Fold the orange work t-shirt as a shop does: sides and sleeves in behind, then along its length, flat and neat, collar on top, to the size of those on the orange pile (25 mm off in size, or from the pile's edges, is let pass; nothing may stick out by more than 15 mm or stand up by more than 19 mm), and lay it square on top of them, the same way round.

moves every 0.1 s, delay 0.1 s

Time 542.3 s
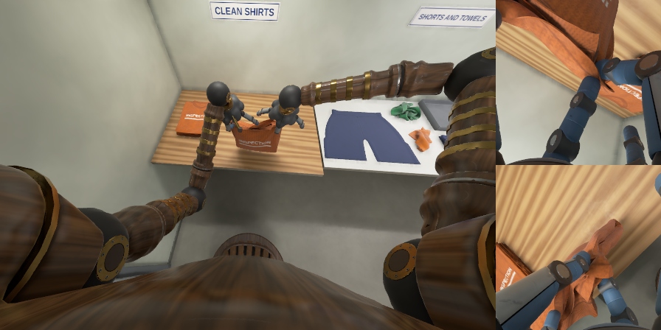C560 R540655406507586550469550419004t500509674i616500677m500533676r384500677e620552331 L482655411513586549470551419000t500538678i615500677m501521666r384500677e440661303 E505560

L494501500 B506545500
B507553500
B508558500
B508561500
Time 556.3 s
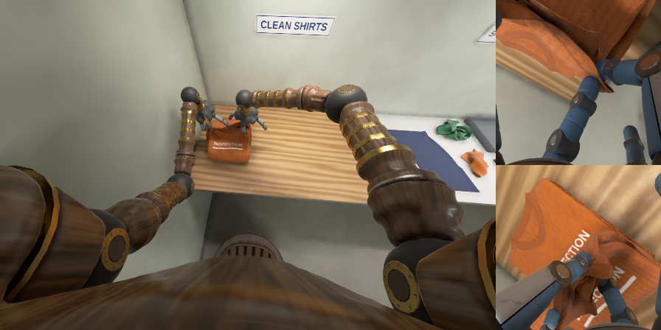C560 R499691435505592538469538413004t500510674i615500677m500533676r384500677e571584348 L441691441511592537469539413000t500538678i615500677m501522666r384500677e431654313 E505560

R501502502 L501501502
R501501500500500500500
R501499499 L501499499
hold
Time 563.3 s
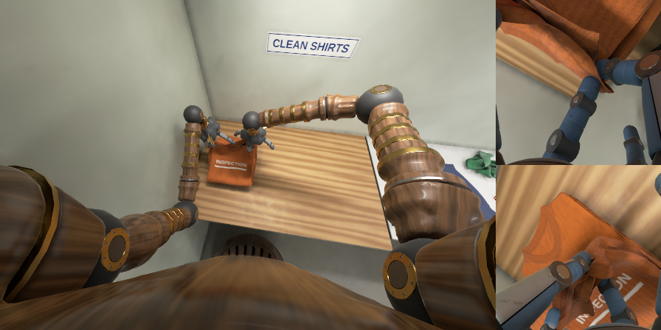C560 R508692400507593536463536414004t500509674i615500677m500533676r384500677e592581344 L451692410514593535463538415000t500538678i615500677m501522666r384500677e435667288 E505560

R501499497 B502500500
R501499498
hold
hold
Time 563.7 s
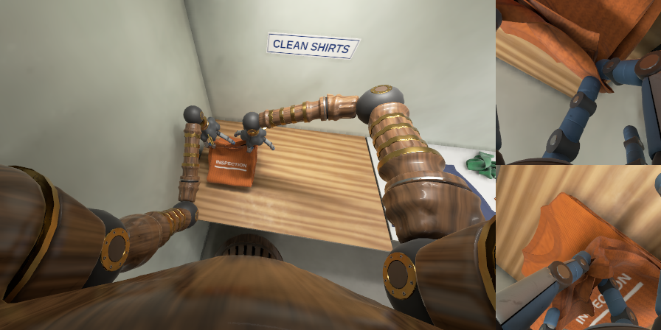C560 R508692400507593536463536414004t500509674i615500677m500533676r384500677e593581344 L451692410514593535463538415000t500538678i615500677m501522666r384500677e435668288 E505560

hold
R500501500 L501500500
R501502502 L501501501499500501500
R501502503499500501500 L501503502
R501503503498500501500 L501503503498500501500
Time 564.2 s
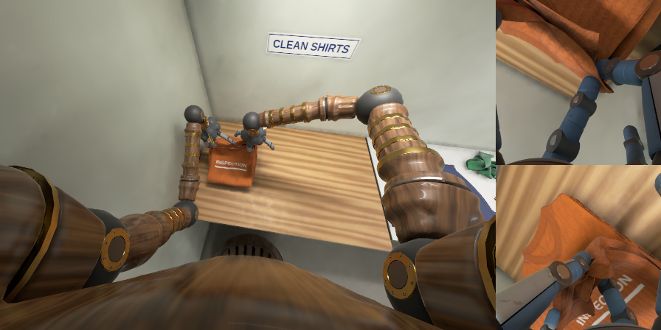C560 R508693401507593536463536414004t500509674i615500677m500533676r384500677e592582344 L451693410513593534463537415000t500538678i615500677m501522666r384500677e435667289 E505560

R501504504498500501500 L501503504
R501504504498500501500 L501503505498500500500
R501504504498500501500 L501505504497500501500
R501505505497500501500 L501505505497500501500
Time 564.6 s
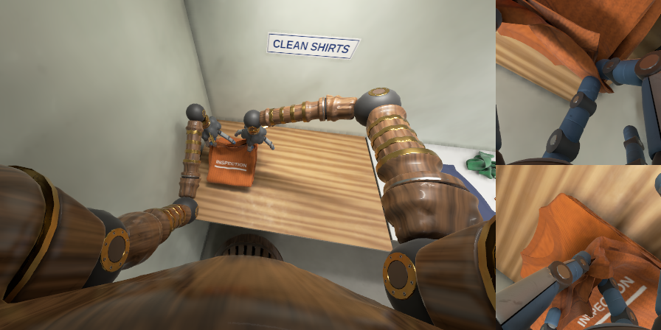C560 R508695403506594533463532413004t500510674i615500677m500533676r384500677e592583344 L451695412513594531463534413000t500538678i615500677m501522666r384500677e435666292 E505560

R501506506497500501500 L501506506497500501500
R501506506497500501500 L501506506497500501500
R501506506497500501500 L501506507497500501500
R502506507497500501500 L502506507497500501500
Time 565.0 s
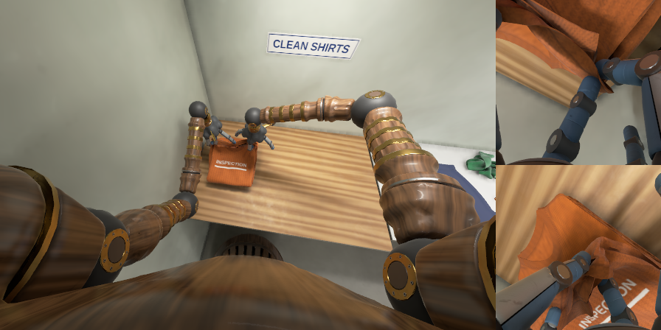C560 R509698406504596528462528412004t500510674i615500677m500533676r384500677e591585344 L452698415511596526462529412000t500538678i615500677m501522666r384500677e435664297 E505560

R502507508496499501500 L502507507497500501500
R502508507496499501500 L502507507497500501500
R502508507497500502500 L502508507496500501500
R502508507497500502500 L502507507496499501500
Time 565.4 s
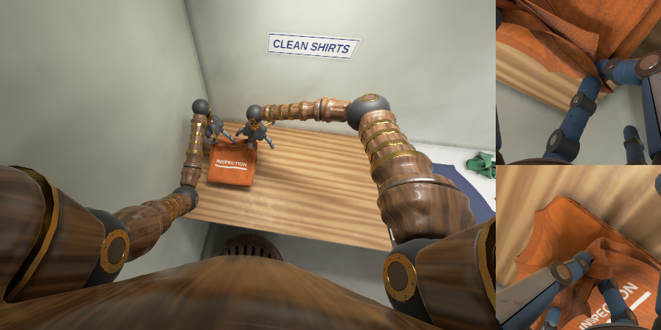C560 R509702409503597522463522410004t500510674i615500677m500533676r384500677e588588344 L452702419510597521462523410000t500538678i615500677m501522666r384500677e435661302 E505560

R502508507496500501500 L501508507497499501500
R501508507496500501500e487507501 L501508508497500501500
R501508507497500501500 L501508507496500501500
R502508507497500501500m500473486 L501508507496500501500
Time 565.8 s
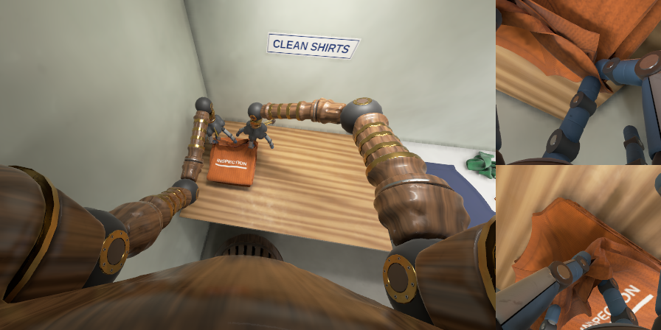C560 R510706413501599516462515409004t500510674i615500677m500533676r384500677e585591344 L453706422508599515462517409000t500538678i615500677m501522666r384500677e435658308 E505560

R502508506497500501500 L502508506497500501500
R501508506497500501500 L502507506497500501500
R501508505497500501500 L502507505497500501500
R502507505497500501500 L501506505498500501500
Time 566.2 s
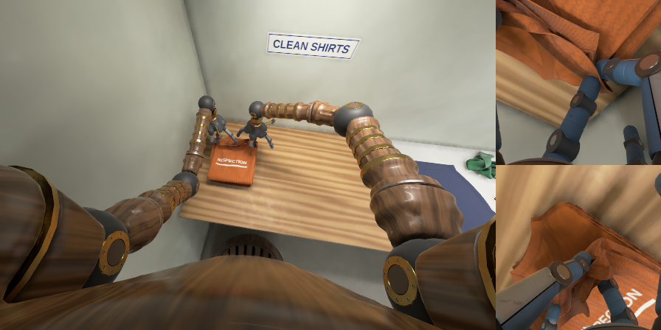C560 R510711416499599511462510408004t500510674i615500677m500533676r384500677e581595344 L453711425507599509462511408000t500539678i615500677m501522665r384500677e436654315 E505560

R501506505497500501500 L501506505498500501500
R501506504498500501500 L501506505497500501500
R502505504498500501500 L501505504497500501500
R502505504498500501500 L501505503498500501500
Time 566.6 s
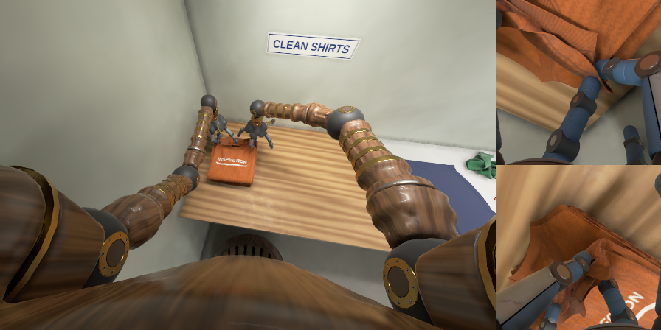C560 R511714418498600506462505408004t500510674i615500677m500533676r384500677e577599343 L454714428505600505462506408000t500539678i615500677m501522665r384500677e436650320 E505560

R501505502 L502504503499500501500
R501504501499500500500 L501504502499500501500
R501502502498500500500 L501502502499500500500
R501502502 L501501501499500500500
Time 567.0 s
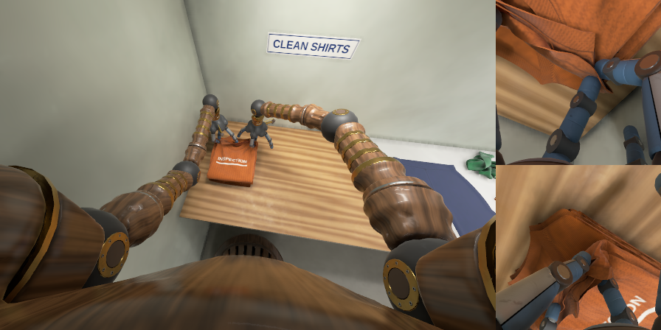C560 R511716420497600503462502407004t500510674i615500677m500533676r384500677e573601343 L454716429504600502462503408000t500539678i615500677m501522665r384500677e437647323 E505560

L500501500
L500500499
hold
hold
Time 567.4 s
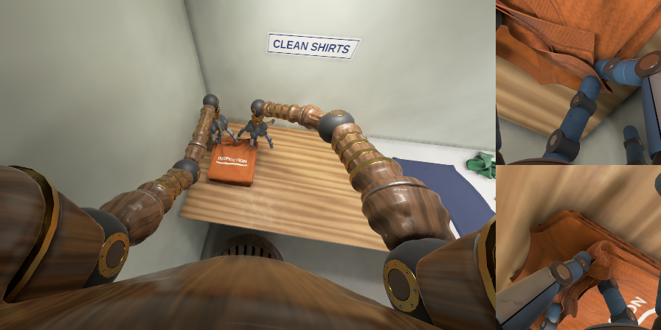C560 R511717420497600503462501407004t500510674i615500677m500533676r384500677e571602343 L454717430504600501462503408000t500539678i615500677m501522665r384500677e437646324 E505560

hold
hold
R500496497 L500497497501500500500
R500494494502500500500 L500494495502500499500
R500492493503500500500 L499492492503500499500
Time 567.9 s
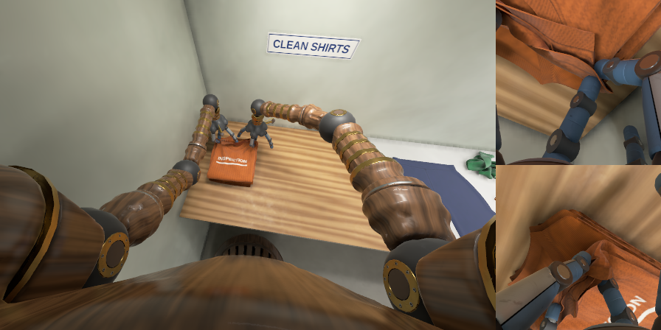C560 R511716420497600503462502407004t500510674i615500677m500533676r384500677e572602343 L454716429504600502462503408000t500539678i615500677m501522665r384500677e437646324 E505560

R499491492503500499500e506492502 L499491492503500499500
R499490491503501499500 L500491492503500499500
R499490490504500499500 L500491491504500499500
R499489490504500499500 L499490489504500499500
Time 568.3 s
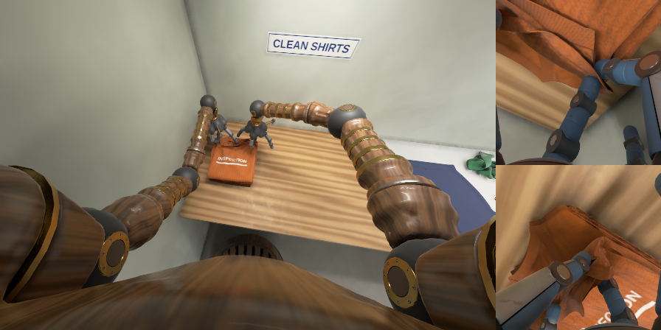C560 R510712417499600509462507408004t500510674i615500677m500533676r384500677e577597344 L453712427506600507462509408000t500539678i615500677m501522665r384500677e436651319 E505560

R499489488504500499500 L498488489504501499500
R499487488504500499500 L498487489505501499500
R499486488504500499500 L499486488505500499500
R498486488505500499500 L499486488505500499500
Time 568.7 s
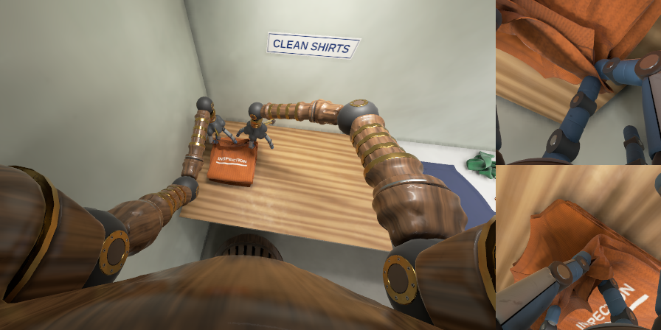C560 R510707413501599515462514409004t500510674i615500677m500533676r384500677e584593344 L453707422508599514462516409000t500538678i615500677m501522665r384500677e435656311 E505560

R499484488506500498500e506487502 L499485488505500498500
R499483488505500498500e505486502 L499484488506500498500
R498482489505500499500e504488502 L498483489506500499500
R498482489505500499500 L498482489505500499500
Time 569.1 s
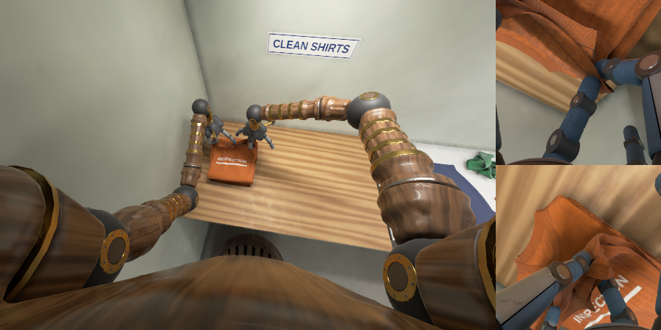C560 R509701409503597524462523410004t500509674i615500677m500533676r384500677e588587344 L452701418510597523462525411000t500538678i615500677m501522665r384500677e435661303 E505560

R499481490506500498500 L499480490505500498500
R500480490506501498500 L500480491506500498500
R499479491505501498500 L499479491506500499500
R499478492505500498500 L499478492505501499500
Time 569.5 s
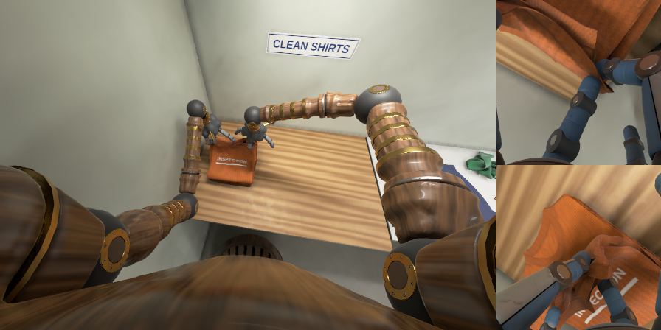C560 R509692405506594532462532413004t500509674i615500677m500532676r384500677e591581345 L451692414512594531463534413000t500538678i615500677m501522666r384500677e435664296 E505560

R499478492505500499500 L499478493505501498500
R500478494505500499500e500486502 L499478494505500498500
R500478495505500498500 L499478494505500499500
R500477495505500498500 L500477495505500499500
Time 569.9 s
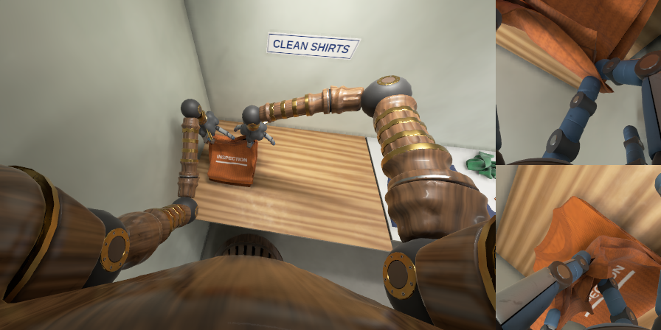C560 R508683403507591540463540416004t500509674i615500677m500532676r384500677e593575345 L451683412515591539463541417000t500538678i615500677m501522666r384500677e435666292 E505560

R499477495504500499500 L500478496505500499500
R500477496504501499500 L500478497504500499500
R500478497504501499500 L501478497504501499500
R500480497504500499500 L501478497504501499500
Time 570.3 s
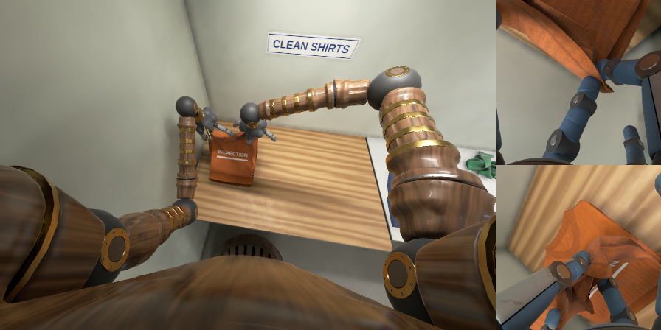C560 R508673401509588546463546419004t500509674i615500677m500532676r384500677e594569346 L451673411516588545464547420000t500538678i615500677m501522666r384500677e434667291 E505560

R500480498504500499500e499486501 L500480498504500499500
R501480498503500499500 L500480498503500499500
R500481498503500499500 L500481498503500499500
R500482499503501499500 L500481499503500499500
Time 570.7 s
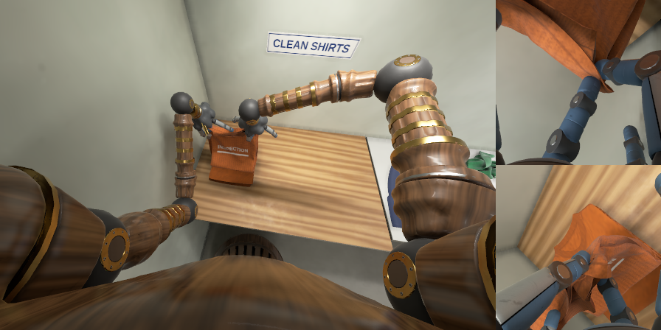C560 R508664401511586550464551421004t500509674i615500677m500532676r384500677e594563346 L451664411518585549464552422000t500538678i615500677m501522666r384500677e434666292 E505560

R500482499503501499500 L501482499503500499500
R500483499503500499500 L501483499503501499500
R501485499502500499500 L500485499
R501486499502500499500 L500486499502500500500
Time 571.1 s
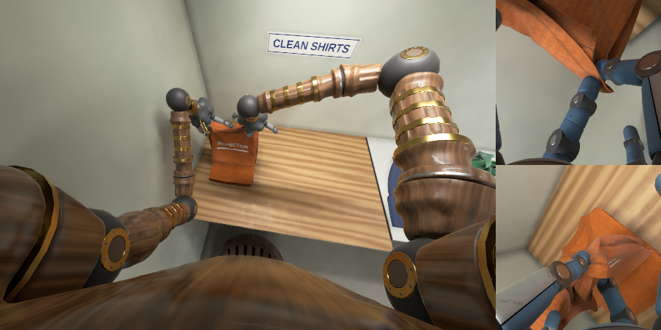C560 R508656401512583554465554424004t500509674i615500677m500532676r384500677e594559346 L451656411519583552465556425000t500538678i615500677m501522666r384500677e434665294 E505560

R501487499502500499500 L501487499502500500500
R500488499502500500500 L501488499502500499500
R500489499502500500500 L500489499502500499500
R501491499 L500490499502500500500
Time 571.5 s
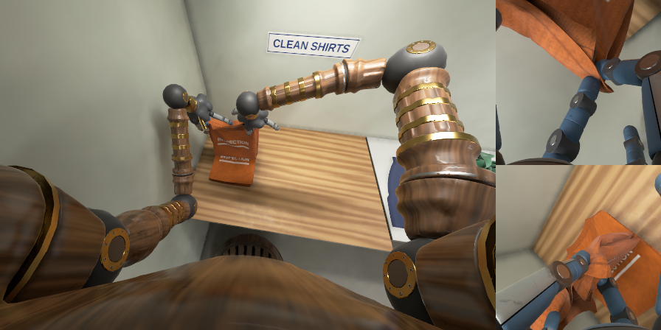C560 R508651402512582556465557425004t500508675i615500677m500532676r384500677e595556345 L451651411520581555465558426000t500538678i615500677m501522666r384500677e433665296 E505560

R501493498501500499500 L500492499
R501495498 L501495499
R500498499501500500500
R500499499
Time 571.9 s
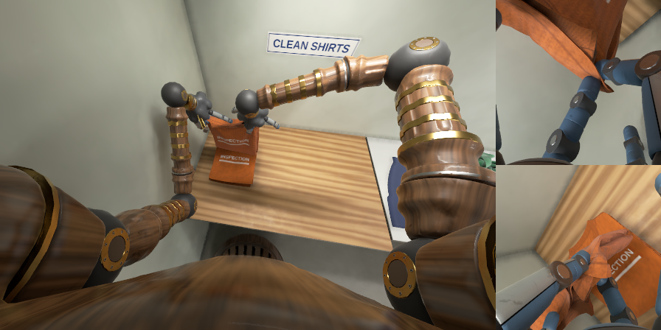C560 R508649402513581557465558426004t500508675i615500677m500532676r384500677e595554345 L451649411520581556465559427000t500538678i615500677m501522666r384500677e433664297 E505560

hold
hold
hold
hold
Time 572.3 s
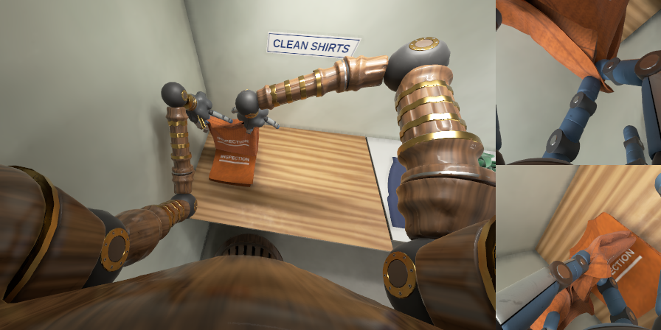C560 R508649402513581558465558426004t500508675i615500677m500532676r384500677e595554345 L451649411520581556465559427000t500538678i615500677m501522666r384500677e433664297 E505560

hold
hold
hold
hold
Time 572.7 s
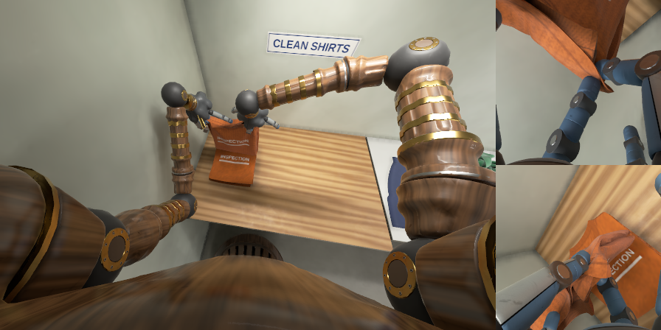C560 R508649402513581558465558426004t500508675i615500677m500532676r384500677e595554345 L451649411520581556465559427000t500538678i615500677m501522666r384500677e433664297 E505560

hold
hold
hold
hold
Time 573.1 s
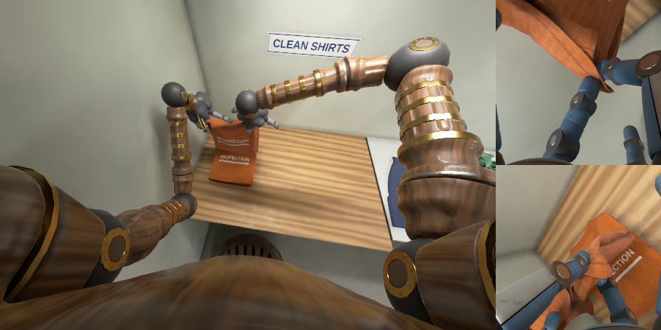C560 R508649402513581558465558426004t500508675i615500677m500532676r384500677e595554345 L451649411520581556465559427000t500538678i615500677m501522666r384500677e433664297 E505560

hold
hold
hold
B494500500
B483501500
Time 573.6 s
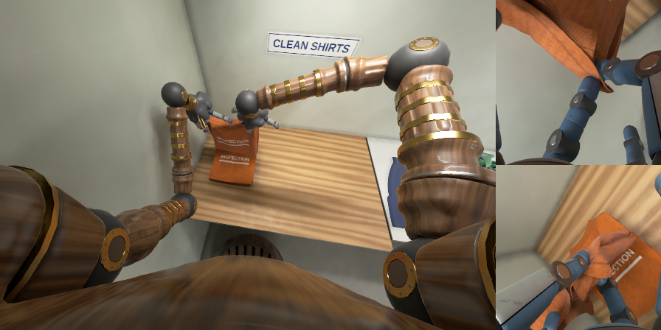C560 R508649402513581558465558426004t500508675i615500677m500532676r384500677e595554345 L451649411520581556465559427000t500538678i615500677m501522666r384500677e433664297 E505560

B470502500
B459503500
B449503500
B443504500
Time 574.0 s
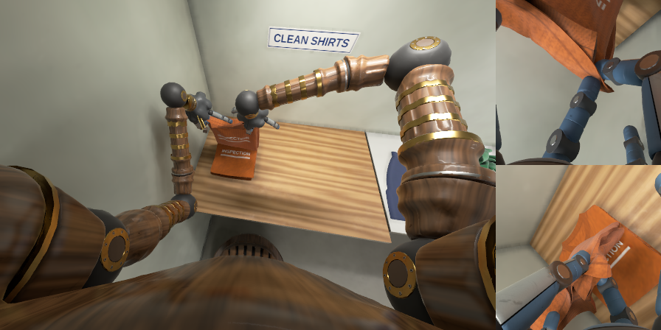C560 R508649400513581557465558426004t500508675i615500677m500532676r384500677e595554346 L451649410520581556465559427000t500538678i615500677m501522666r384500677e433664297 E505560

B439504500
B437504500
B438504500
B441504500
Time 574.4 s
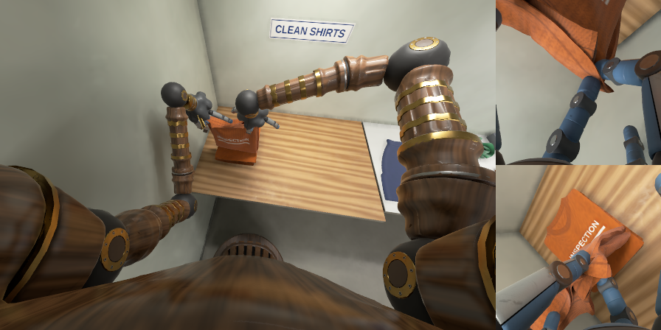C560 R508649402513581558465558426004t500508675i615500677m500532676r384500677e595554349 L451649411520581556465559427000t500538678i615500677m501522666r384500677e434664300 E505560

B446503500
B454502501
B464502501
L501500502 B474502500
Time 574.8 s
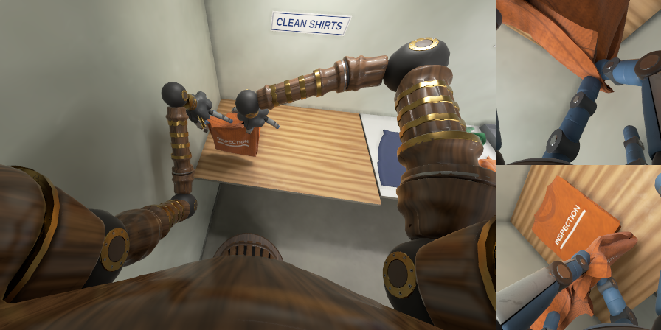C560 R508648403513580558465558427004t500508675i615500677m500532676r384500677e595554349 L451648412520581556465559427000t500538678i615500677m501522666r384500677e434664301 E505560

B486501499
hold
hold
hold
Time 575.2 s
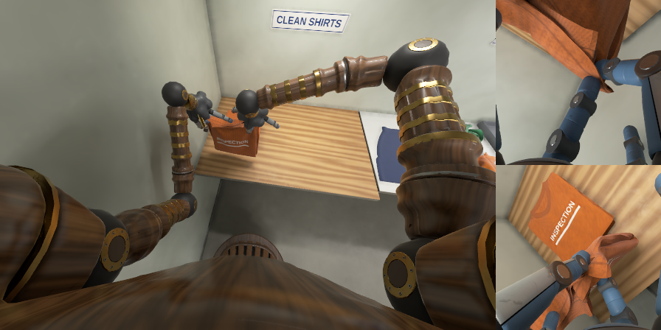C560 R508649403513581558465558426004t500508675i615500677m500532676r384500677e595555346 L451649413520581556465559427000t500538678i615500677m501522666r384500677e433664298 E505560

hold
hold
hold
hold
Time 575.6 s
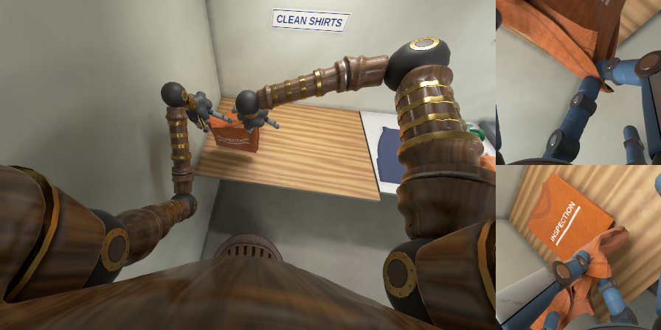C560 R508649401513581558465558426004t500508675i615500677m500532676r384500677e595554345 L451649411520581556465559427000t500538678i615500677m501522666r384500677e433664297 E505560

hold
hold
hold
hold
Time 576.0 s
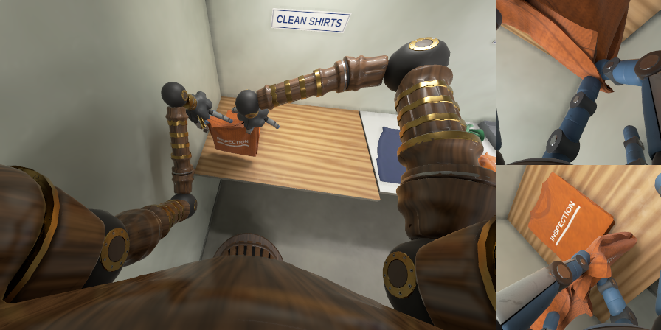C560 R508649402513581558465558426004t500508675i615500677m500532676r384500677e595554345 L451649411520581556465559427000t500538678i615500677m501522666r384500677e433664297 E505560

hold
hold
hold
hold
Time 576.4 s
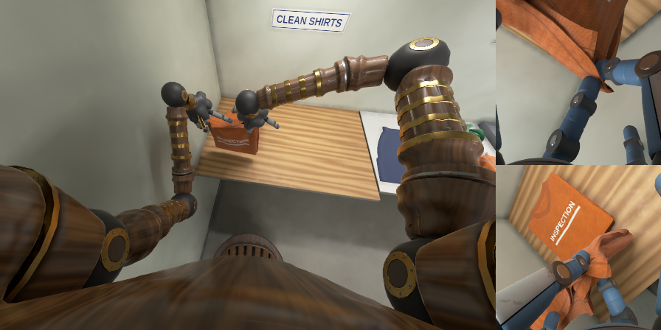C560 R508649402513581558465558426004t500508675i615500677m500532676r384500677e595554345 L451649411520581556465559427000t500538678i615500677m501522666r384500677e433664297 E505560

hold
hold
hold
hold
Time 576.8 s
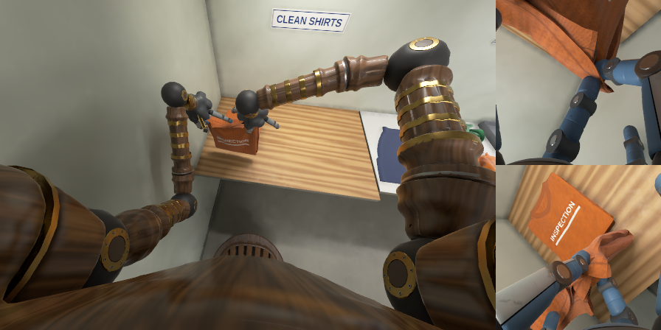C560 R508649402513581558465558426004t500508675i615500677m500532676r384500677e595554345 L451649411520581556465559427000t500538678i615500677m501522666r384500677e433664297 E505560

hold
hold
hold
hold
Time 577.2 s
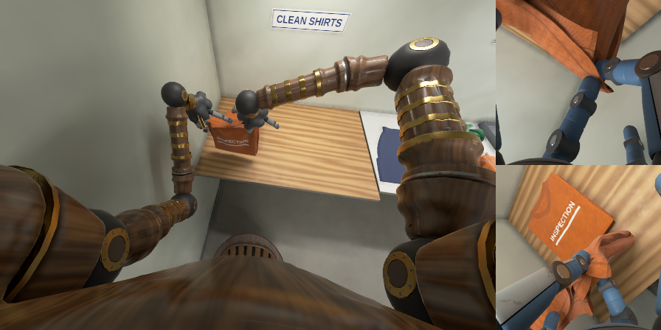C560 R508649402513581558465558426004t500508675i615500677m500532676r384500677e595554345 L451649411520581556465559427000t500538678i615500677m501522666r384500677e433664297 E505560

hold
hold
hold
R500502499 L500502498
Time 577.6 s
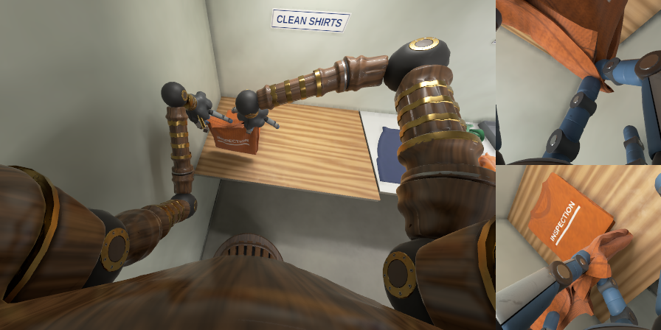C560 R508649402513581558465558426004t500508675i615500677m500532676r384500677e595554345 L451649411520581556465559427000t500538678i615500677m501522666r384500677e433664297 E505560

R500506499499500500500 L500506498
R500510499498500501500 L500509499499500500500
R501512499 L501511499
R501513499499500500500 L501513499499500501500
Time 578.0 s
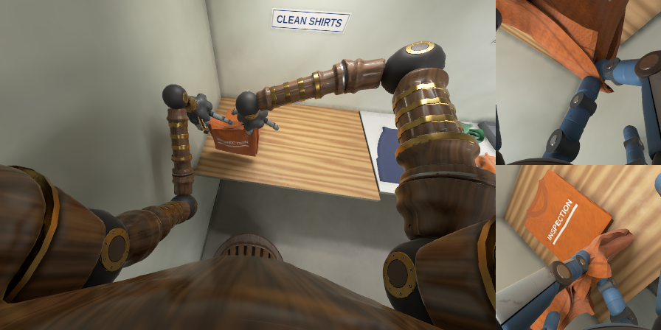C560 R508652402513582556465557425004t500508675i615500677m500532676r384500677e594556345 L451652411520581555465558426000t500538678i615500677m501522666r384500677e433665296 E505560

R500513498498500500500 L500514498498500501500
R500513498498500501500 L500514498
R500512498 L500512499499500500500
R501510499499500500500 L500509499
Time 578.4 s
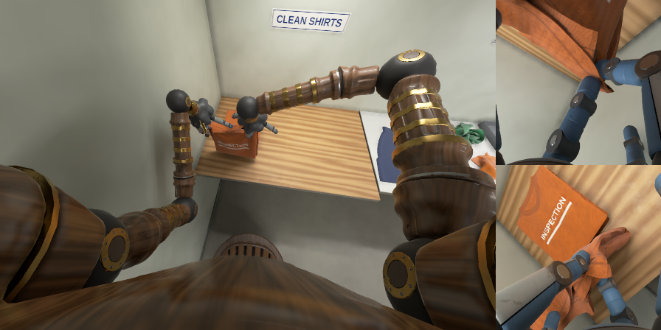C560 R508659402512583554465554424004t500508675i615500677m500532676r384500677e594560346 L451659411519583553465556425000t500538678i615500677m501522666r384500677e434666293 E505560

R501507499499500500500 L500507498499500501500
hold
R501500498
hold
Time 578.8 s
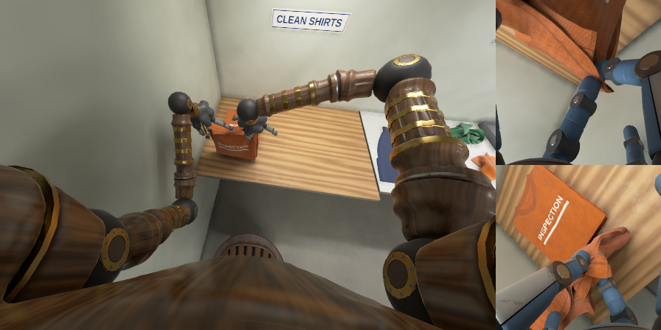C560 R508662402512584553465554423004t500508675i615500677m500532676r384500677e594563346 L451662411519583552464555424000t500538678i615500677m501522666r384500677e434666292 E505560

hold
L500499499
R500499499
R499499499
L500499499
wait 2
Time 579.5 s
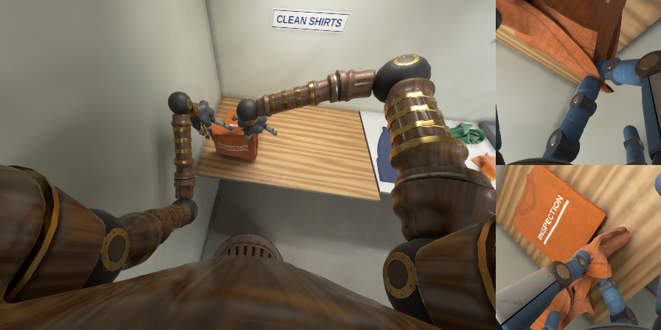C560 R507662402512584553465554423004t500508675i615500677m500532676r384500677e593563346 L450662411519583552464555424000t500538678i615500677m501522666r384500677e434666292 E505560

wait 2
B506500500
B517499500
B527498500
R501503504 B532497500
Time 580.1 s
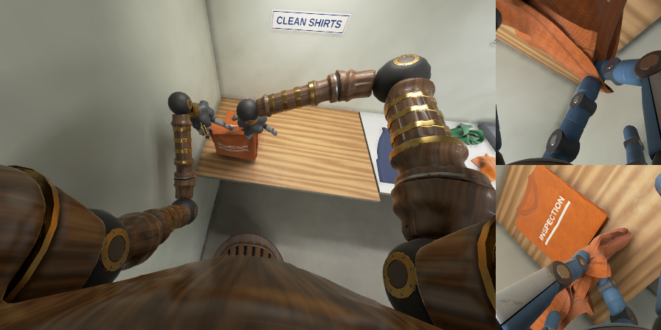C560 R507661403512584554465554424004t500508675i615500677m500532676r384500677e594563348 L450661412519583552464555425000t500538678i615500677m501522666r384500677e434667294 E505560

B534497500
B531498500
B524499500
B514499500
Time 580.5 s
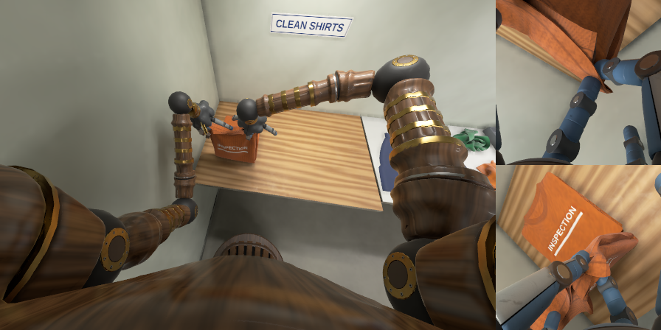C560 R507662402512584553465553423004t500508675i615500677m500532676r384500677e593563344 L450662411518584552464555424000t500538678i615500677m501522666r384500677e434666290 E505560

hold
hold
hold
hold
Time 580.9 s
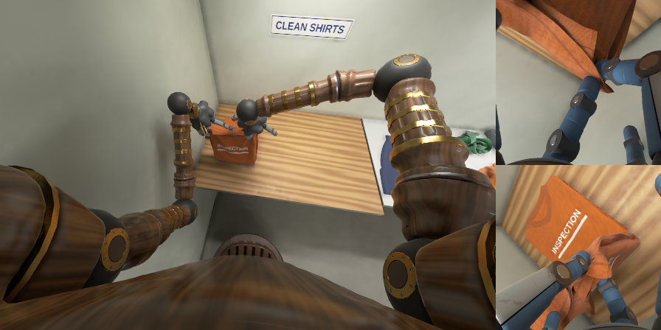C560 R507661401512584553465554423004t500508675i615500677m500532676r384500677e593563345 L450661410519583552464555425000t500538678i615500677m501522666r384500677e434667291 E505560

hold
hold
hold
hold
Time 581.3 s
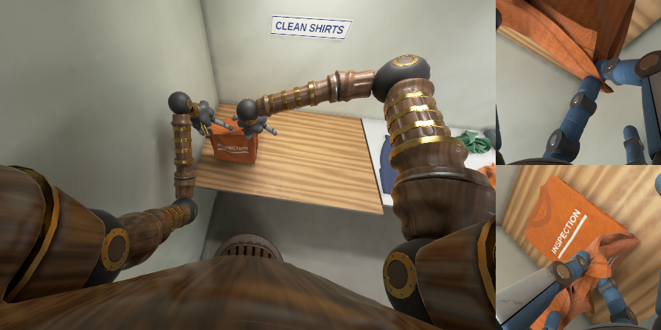C560 R507662402512584553465554423004t500508675i615500677m500532676r384500677e593563346 L450662411519584552464555424000t500538678i615500677m501522666r384500677e434666292 E505560

hold
hold
hold
hold
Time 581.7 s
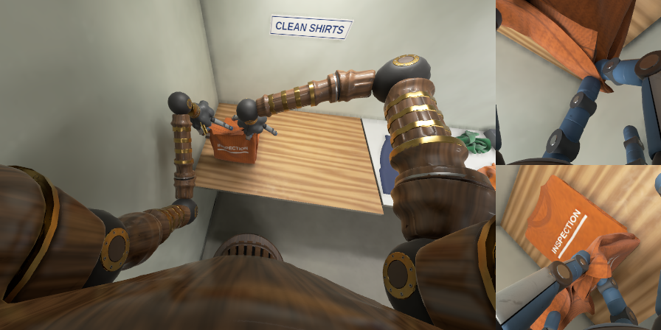C560 R507662402512584553465554423004t500508675i615500677m500532676r384500677e593563346 L450662411519583552464555424000t500538678i615500677m501522666r384500677e434666292 E505560

hold
hold
hold
R501500500 L501500500
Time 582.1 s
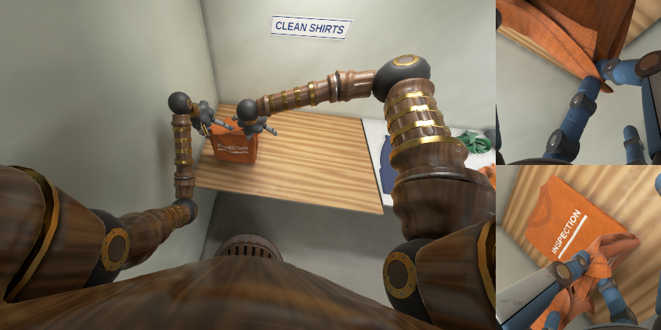C560 R507662402512584553465554423004t500508675i615500677m500532676r384500677e593563346 L450662411519583552464555424000t500538678i615500677m501522666r384500677e434666292 E505560

R502501502 L501501503
R502502504499500501500 L501502504499500500500
R502503505 L501503505
R502504506 L502503506
